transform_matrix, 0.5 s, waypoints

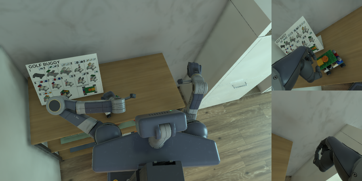R 521 -298 249, 49 -10 -87, 86 -9 50, 0, tips 17 40 106, 20 51 107, 7 44 67, -10 42 60, -22 40 55. L 330 195 179, 0 0 -100, -90 -44 0, 12, tips 17 -28 106, 18 -65 108, 6 -44 74, -10 -40 66, -21 -39 59. Base. Camera -162 173 1268, 46 -11 -88, -6 -99 9
right matrix: 0.125 0.863 0.489 0.521 0.991 -0.087 -0.100 -0.298 -0.043 0.498 -0.866 0.249; gripper: 0.000; thumb: 0.017 0.040 0.106; index: 0.020 0.051 0.107; middle: 0.007 0.044 0.067; ring: -0.010 0.042 0.060; little: -0.022 0.040 0.055
left matrix: 0.441 -0.898 -0.001 0.330 -0.898 -0.441 0.002 0.195 -0.002 0.000 -1.000 0.179; gripper: 0.012; thumb: 0.017 -0.028 0.106; index: 0.018 -0.065 0.108; middle: 0.006 -0.044 0.074; ring: -0.010 -0.040 0.066; little: -0.021 -0.039 0.059
base: 0.000 0.000 0.000

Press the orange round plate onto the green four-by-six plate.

right matrix: 0.125 0.863 0.490 0.521 0.991 -0.087 -0.099 -0.298 -0.043 0.498 -0.866 0.301; thumb: 0.018 0.042 0.106; index: 0.020 0.050 0.107; little: -0.021 0.040 0.054
left matrix: 0.436 -0.900 0.000 0.330 -0.900 -0.436 -0.001 0.195 0.001 0.001 -1.000 0.231; thumb: 0.017 -0.028 0.107; little: -0.021 -0.039 0.060
